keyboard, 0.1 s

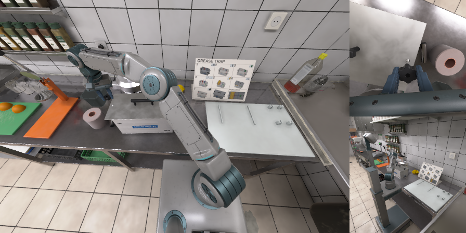R -364 460 459, 0 100 0, -93 0 -36, 32. Base. Head 3 54. Camera 705, 0 81 58, 100 0 0

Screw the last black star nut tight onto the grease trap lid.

> f9 x10
